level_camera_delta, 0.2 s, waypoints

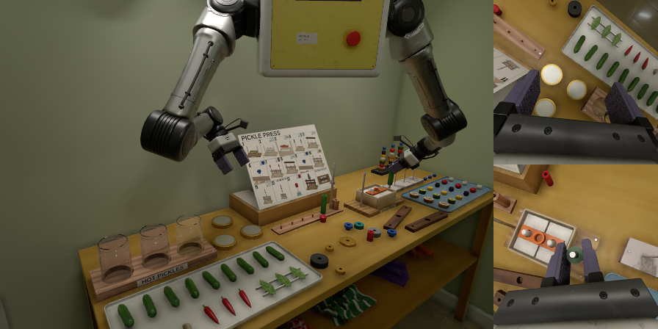R 656 441 1309, -64 71 31, 43 0 90, 20. L -35 315 966, 52 79 -32, -50 -2 -86, 94. Base. Camera 594, 0 31 95, 100 0 0

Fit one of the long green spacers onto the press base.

R500532500500500500480 L500500500 B500500500
